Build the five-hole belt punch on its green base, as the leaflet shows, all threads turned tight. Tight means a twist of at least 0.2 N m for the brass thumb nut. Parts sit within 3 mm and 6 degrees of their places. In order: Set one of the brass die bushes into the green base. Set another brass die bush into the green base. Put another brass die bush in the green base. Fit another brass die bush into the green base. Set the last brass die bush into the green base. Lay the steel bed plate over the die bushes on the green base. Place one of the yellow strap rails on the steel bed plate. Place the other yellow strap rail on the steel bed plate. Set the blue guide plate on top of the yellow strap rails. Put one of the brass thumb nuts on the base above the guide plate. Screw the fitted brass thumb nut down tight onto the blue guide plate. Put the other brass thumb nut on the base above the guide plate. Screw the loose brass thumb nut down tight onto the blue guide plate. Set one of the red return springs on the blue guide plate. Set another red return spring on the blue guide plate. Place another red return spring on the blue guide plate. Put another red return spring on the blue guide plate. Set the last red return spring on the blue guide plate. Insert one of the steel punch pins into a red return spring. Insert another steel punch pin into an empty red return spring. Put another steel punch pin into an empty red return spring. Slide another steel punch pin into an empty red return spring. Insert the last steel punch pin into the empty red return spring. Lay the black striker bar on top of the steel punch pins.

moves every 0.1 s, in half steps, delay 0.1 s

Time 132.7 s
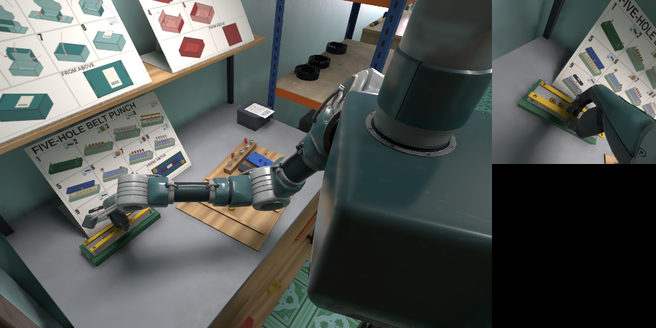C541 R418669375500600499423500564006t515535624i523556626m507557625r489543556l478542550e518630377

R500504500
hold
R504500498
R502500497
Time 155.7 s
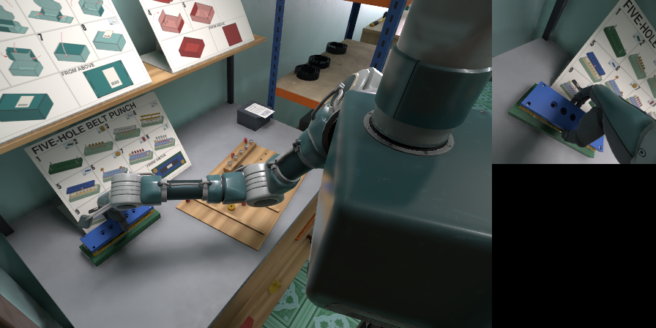C541 R413669379500600504421497561052t515513624i524580625m507580625r490542556l478542551e515627377

R500494497
hold
hold
hold
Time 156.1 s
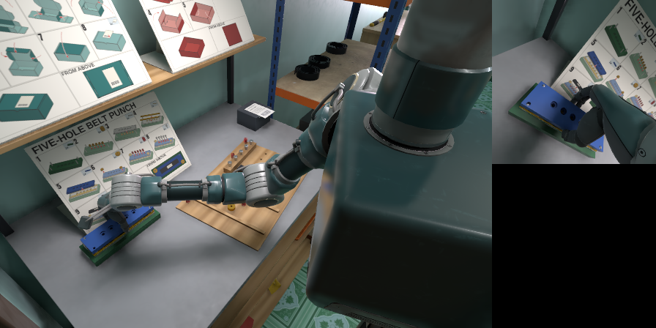C541 R413670379500600504421497561052t515513624i524580625m507580625r490542556l478542551e515628377

R501500498
R501512498t502526495i498487498m500487497
R502510497t501509499i499496499m500496499
R502500497t500499500i500501500m500501500
Rt500499500i501501500m500501500
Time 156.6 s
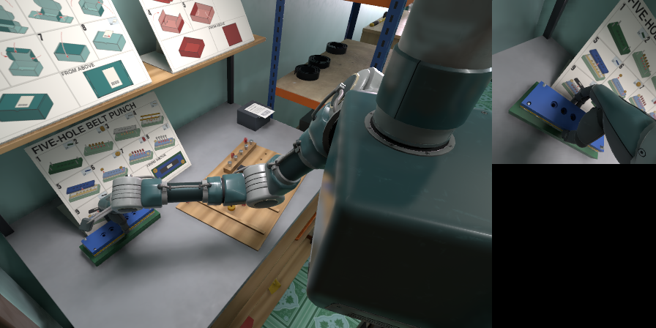C541 R413672379500600504421497561053t515512624i523580625m507580625r490542556l478542551e515628377

Rt500498500i500501500m500501500
Rt500498500i500502500m500502500
Rt500494500i500506500m500505500r500499501l500499501
Ri500507500m500507500r500499504l501498503
Rt500497500i500504500m500504500l500498505
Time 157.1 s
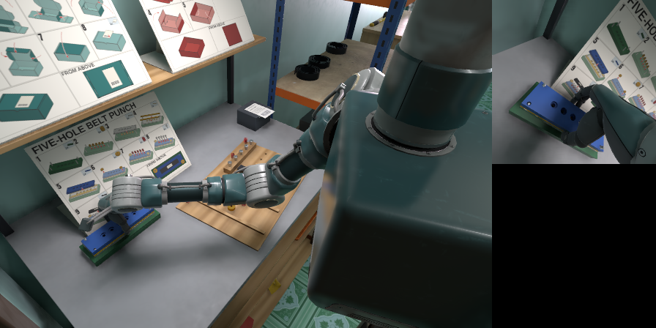C541 R413672379500600504421497561061t515508624i524584625m507584626r490542556l478541551e515628377

Rr500499507
Rt500501500i500499500
Rr500499504l501500502
Rr500500502
